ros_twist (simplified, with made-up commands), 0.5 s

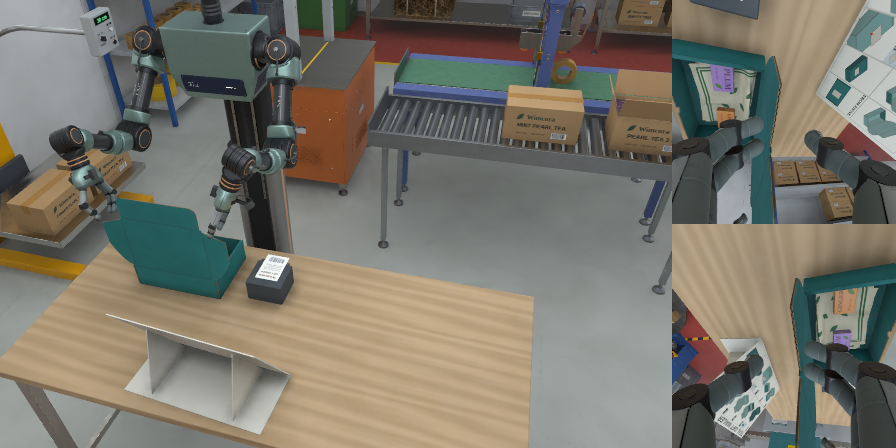R 594 -182 303, 22 38 -90, -97 18 -16, 37, tips 0 -28 145, 12 27 147, -12 26 147. L 593 184 303, 22 -38 -90, 97 18 16, 38, tips 0 28 145, 12 -27 147, -12 -27 147. Base. Camera 1692 905 1297, -75 -24 -62, -28 96 -4

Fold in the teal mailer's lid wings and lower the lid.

right_twist: {linear: {x: -0.003, y: -0.001, z: -0.031}, angular: {x: 0.00, y: -0.03, z: 0.01}}
right_gripper: {position: 0.038}
right_thumb: {thumb_x: 0.000, thumb_y: 0.000, thumb_z: 0.000}
right_index: {index_x: 0.000, index_y: 0.000, index_z: 0.000}
right_middle: {middle_x: 0.000, middle_y: 0.000, middle_z: 0.000}
left_twist: {linear: {x: -0.001, y: 0.000, z: -0.032}, angular: {x: 0.00, y: -0.02, z: -0.01}}
left_gripper: {position: 0.038}
left_thumb: {thumb_x: 0.000, thumb_y: 0.000, thumb_z: 0.000}
left_index: {index_x: 0.000, index_y: 0.000, index_z: 0.000}
left_middle: {middle_x: 0.000, middle_y: 0.000, middle_z: 0.000}
cmd_vel: {linear: {x: 0.000, y: 0.000}, angular: {z: 0.000}}
